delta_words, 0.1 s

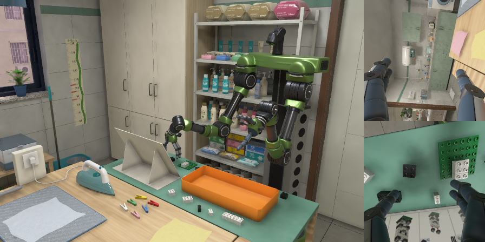R -69 768 1791, 2 100 -2, 72 -3 -69, 103, tips 0 -61 145, 12 59 147, -12 59 147. L 260 433 1248, -72 0 -69, 0 100 0, 126, tips 0 75 145, 12 -74 147, -12 -74 147. Base. Camera 840, 0 29 96, 100 0 0

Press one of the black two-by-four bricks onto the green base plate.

R left 69 down 1 away 30 tipaway 1 cw 3 tipleft 1 open 1t500500500i500500500m500501500 L right 0i500500500m500500500
